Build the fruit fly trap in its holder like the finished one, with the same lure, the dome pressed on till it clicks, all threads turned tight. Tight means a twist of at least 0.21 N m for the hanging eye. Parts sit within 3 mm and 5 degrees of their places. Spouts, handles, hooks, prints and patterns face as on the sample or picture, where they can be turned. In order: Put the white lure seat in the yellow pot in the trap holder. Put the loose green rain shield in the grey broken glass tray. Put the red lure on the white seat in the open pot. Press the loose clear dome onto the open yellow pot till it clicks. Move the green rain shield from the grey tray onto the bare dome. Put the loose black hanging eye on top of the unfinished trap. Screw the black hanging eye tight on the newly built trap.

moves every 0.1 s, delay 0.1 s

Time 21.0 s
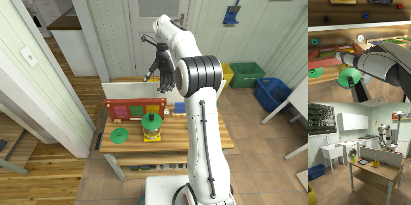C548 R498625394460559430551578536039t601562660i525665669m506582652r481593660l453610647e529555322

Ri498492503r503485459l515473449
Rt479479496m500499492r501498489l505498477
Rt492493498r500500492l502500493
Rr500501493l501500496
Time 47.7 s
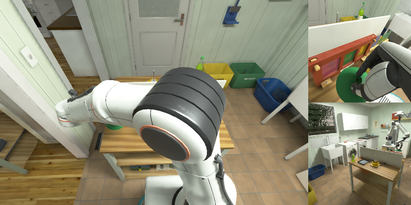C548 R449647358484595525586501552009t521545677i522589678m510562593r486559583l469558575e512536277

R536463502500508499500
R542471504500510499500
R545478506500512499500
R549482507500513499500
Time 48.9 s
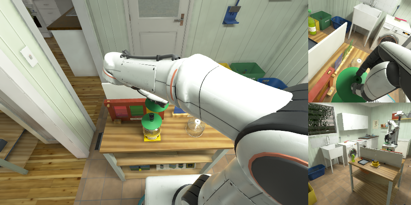C548 R506619366496595529600502507009t521545677i522589678m510562593r486559583l469558575e538531263

R520495503500505498500
R509497501500503498500
R503499501
hold
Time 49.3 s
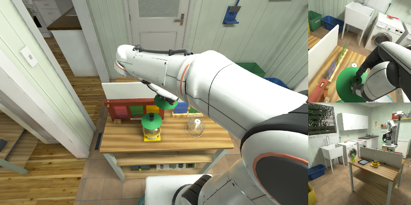C548 R515617367499596529600502499009t521545677i522589678m510562593r486559583l469558575e539531262

Rt502506499m500501500r500501499
hold
hold
R501500500
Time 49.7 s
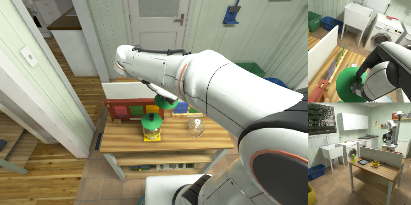C548 R515617367500596529600501498009t522545677i522589678m510563593r486560583l469558575e538531263

hold
R501500500
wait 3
B500495501
B499487502
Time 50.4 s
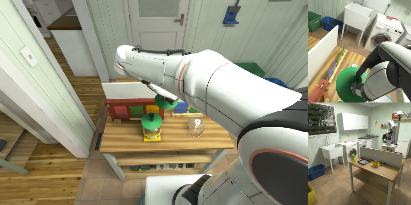C548 R515617368500596529600501498009t522545677i522589678m510563593r486560583l469558575e539531263

B498477504
B497468506
B497460507
B496452508
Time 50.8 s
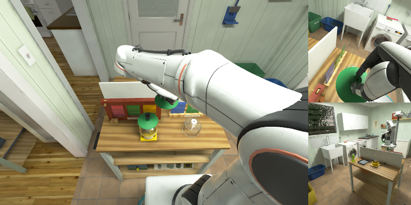C548 R516617368500596529600500498009t522545677i522589678m510563593r486560583l469558575e539531263

B496446509
B496442510
B495437512
B495433512
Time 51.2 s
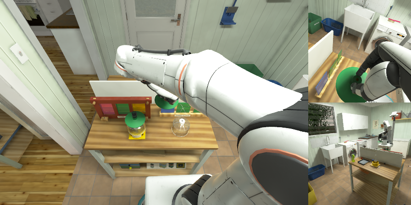C548 R516617368500596529600500498009t522545677i522589678m510563593r486560583l469558575e543531263

B495433512
B495431512
B495433512
B496435511
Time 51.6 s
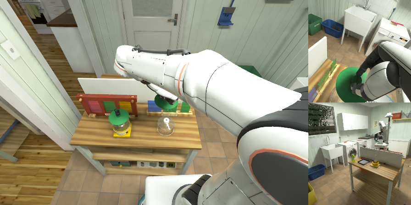C548 R515617368500596529600501498009t522545677i522589678m510563593r486560583l469558575e538531263

B496439511
B496445510
B496450509
B496457507
